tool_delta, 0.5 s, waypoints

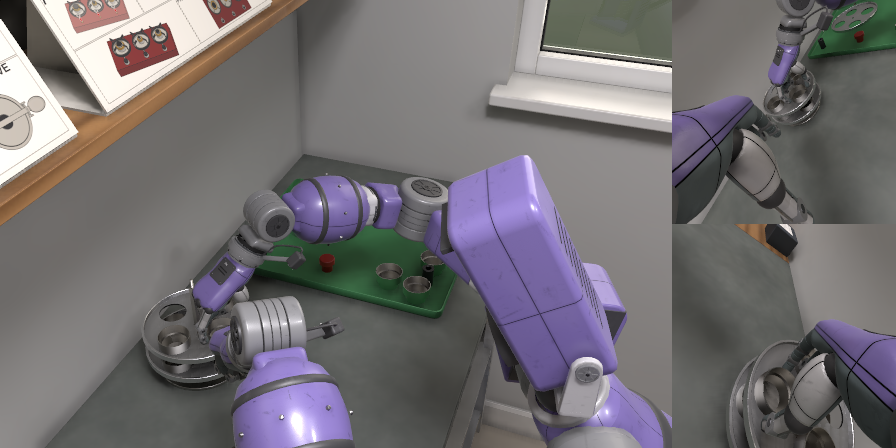R -201 849 922, -9 99 10, -77 0 -64, 38, tips 15 10 125, 15 81 126, 6 44 63, -11 42 56. L -116 725 672, 0 100 0, 51 0 -86, 66, tips 15 8 124, 15 -102 125, 6 -44 74, -10 -40 66. Base. Camera 952, 0 57 82, 100 0 0

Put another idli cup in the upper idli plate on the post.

R496495472500500500504t500498500i500505500m500499511r501498509 L500500500500500500499t500500500i501500500m500500500r500500500
